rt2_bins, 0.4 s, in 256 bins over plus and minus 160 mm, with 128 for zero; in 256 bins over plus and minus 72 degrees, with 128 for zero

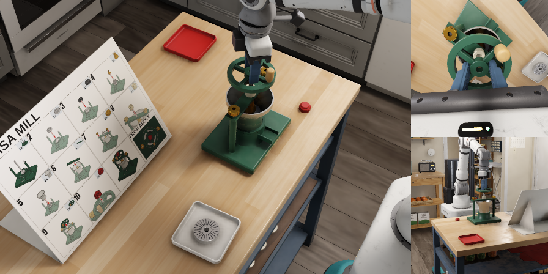R 536 -13 230, 0 1 -100, -66 75 0, 34. Base. Camera 142 834 1116, 33 -55 -77, -86 -52 0

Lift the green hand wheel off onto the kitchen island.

0 151 189 145 128 128 73 206 128 128 128
